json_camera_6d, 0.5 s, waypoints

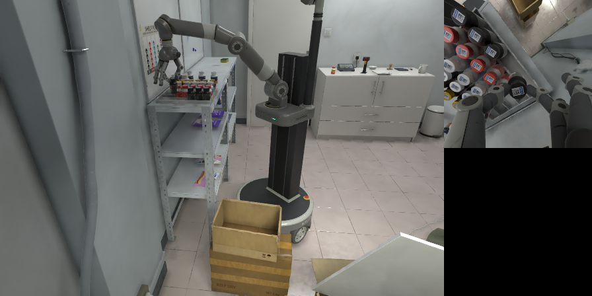R -284 -403 1546, 6 86 50, -75 37 -55, 29, tips 0 -28 176, 30 94 176, 0 25 178, -30 95 177. Base. Camera 1577, -3 -89 -46
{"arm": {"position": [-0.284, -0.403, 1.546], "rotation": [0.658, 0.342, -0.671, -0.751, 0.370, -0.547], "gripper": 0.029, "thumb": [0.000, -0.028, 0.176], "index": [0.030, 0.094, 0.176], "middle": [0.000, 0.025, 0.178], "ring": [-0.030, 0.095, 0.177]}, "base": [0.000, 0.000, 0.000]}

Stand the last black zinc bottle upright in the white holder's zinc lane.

{"arm": {"position": [-0.284, -0.369, 1.560], "rotation": [0.658, 0.346, -0.669, -0.751, 0.366, -0.550], "gripper": 0.014, "thumb": [0.000, -0.021, 0.174], "index": [0.030, 0.094, 0.176], "middle": [0.000, 0.013, 0.175], "ring": [-0.030, 0.095, 0.177]}, "base": [0.000, 0.000, 0.000]}
